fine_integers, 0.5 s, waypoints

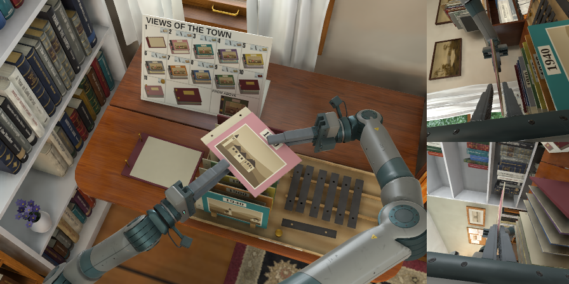R 499 -499 259, 17 98 0, 0 0 -100, 5. L 469 -353 260, 38 -93 0, 0 0 -100, 24. Base. Camera -27 -204 1305, 48 -12 -87, -32 -94 -4
49940,-49906,25867,-15677,1347,-1391,454,46904,-35304,25992,-3919,20041,-20101,2363,0,0,0

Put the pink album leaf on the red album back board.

49953,-49905,25910,-15653,1346,-1390,0,47425,-36618,25904,-3934,20039,-20096,2363,8,14,1
